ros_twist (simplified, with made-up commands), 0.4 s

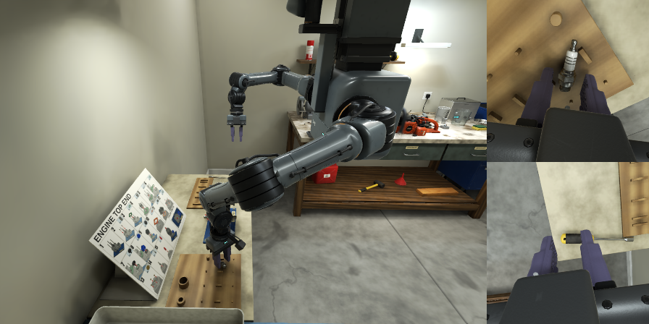R 399 -326 301, -1 26 -97, 100 0 -1, 30. L 436 212 41, -1 1 -100, -74 -68 0, 34. Base. Camera 354 832 772, 1 -89 -46, -100 -1 0

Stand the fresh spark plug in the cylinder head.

right_twist: {linear: {x: 0.000, y: 0.000, z: 0.000}, angular: {x: 0.00, y: 0.00, z: 0.00}}
right_gripper: {position: 0.030}
left_twist: {linear: {x: 0.000, y: 0.000, z: -0.028}, angular: {x: 0.00, y: 0.00, z: 0.00}}
left_gripper: {position: 0.034}
cmd_vel: {linear: {x: 0.000, y: 0.000}, angular: {z: 0.000}}
